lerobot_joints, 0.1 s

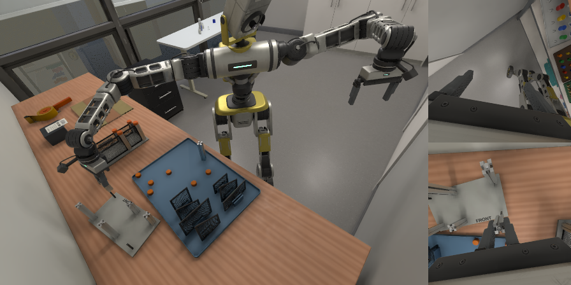R joints 107 73 -118 64 -84 72 24, 458 -593 943, 14 -10 -99, -56 -83 0, 19. L joints 39 102 -24 116 106 -100 21, 301 431 1069, 0 0 -100, 0 -100 0, 110. Torso joints 416. Base. Camera 923 -84 1551, -71 -8 -70, 2 99 -13
{"right_j1.pos": 106.7, "right_j2.pos": 73.0, "right_j3.pos": -118.3, "right_j4.pos": 64.4, "right_j5.pos": -84.3, "right_j6.pos": 72.0, "right_j7.pos": 24.3, "right_grip.pos": 17, "left_j1.pos": 39.2, "left_j2.pos": 102.3, "left_j3.pos": -24.1, "left_j4.pos": 116.3, "left_j5.pos": 105.6, "left_j6.pos": -99.5, "left_j7.pos": 21.3, "left_grip.pos": 100, "t1.pos": 416.2, "forward.pos": 0.0, "left.pos": 0.0, "turn_left.pos": 0.0}

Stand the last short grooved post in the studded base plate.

{"right_j1.pos": 105.2, "right_j2.pos": 71.8, "right_j3.pos": -118.1, "right_j4.pos": 61.6, "right_j5.pos": -83.0, "right_j6.pos": 71.2, "right_j7.pos": 22.0, "right_grip.pos": 0, "left_j1.pos": 39.2, "left_j2.pos": 102.3, "left_j3.pos": -24.1, "left_j4.pos": 116.3, "left_j5.pos": 105.6, "left_j6.pos": -99.5, "left_j7.pos": 21.2, "left_grip.pos": 100, "t1.pos": 416.2, "forward.pos": -0.1, "left.pos": 0.0, "turn_left.pos": 0.0}
